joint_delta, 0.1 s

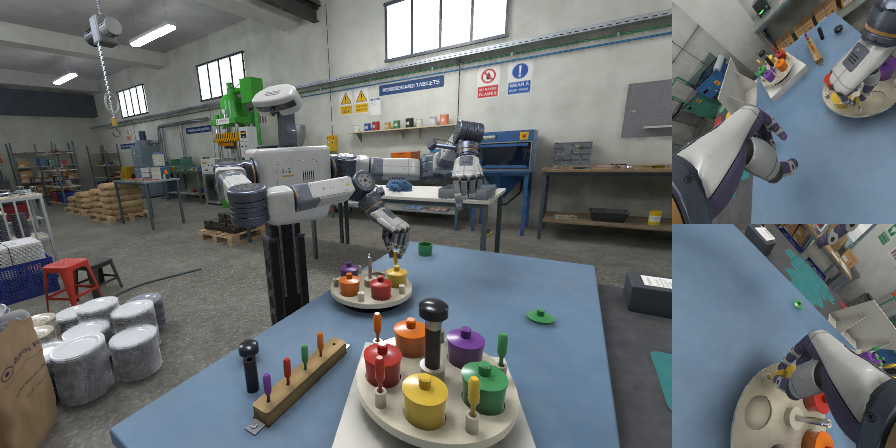R joints 82 7 -87 99 49 -77 64, 502 137 106, 2 -2 -100, 87 50 0, 1, tips 15 35 124, 16 57 125, 6 45 62, -10 43 56, -22 41 51. L joints 79 60 -58 91 97 -78 -21, 581 299 239, 1 0 -100, -64 77 0, 20, tips 15 -22 124, 15 -72 125, 6 -43 74, -10 -40 66, -21 -39 60. Torso joints 693. Base. Camera 1217 -420 416, -87 44 -23, 47 88 -5

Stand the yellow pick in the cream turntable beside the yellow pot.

R495500497499494503502499t502510497i501490497m500499501r500499501l501499501 L500500500500500500500499t500500500i500500500m500500500r500500500l500500500 B500500500
